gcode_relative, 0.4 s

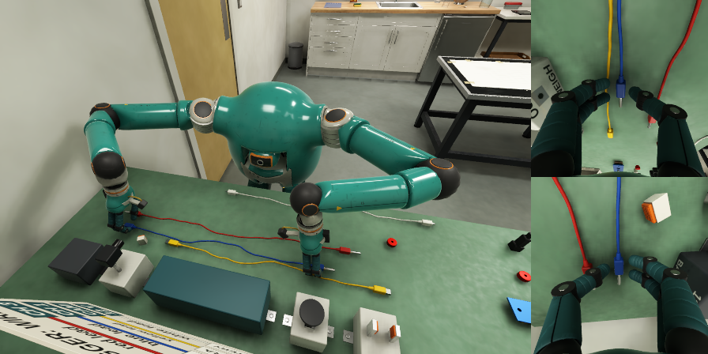R 465 -367 883, 7 -17 -98, 100 4 7, 26, tips 0 -22 145, 12 21 147, -12 21 147. L 466 222 881, 6 19 -98, -100 5 -5, 26, tips 0 22 146, 12 -21 146, -12 -21 146. Base. Camera 802 188 1499, -70 -20 -68, -24 97 -3

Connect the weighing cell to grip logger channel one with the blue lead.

T1 G91 G1 X-0.6 Y0.7 Z-15.6 A0.0 B0.0 C0.0 S26.2
T2 G91 G1 X-1.3 Y0.1 Z-15.6 A0.0 B0.0 C0.0 S26.4
M100 (base) 0.3 0.2 0.0
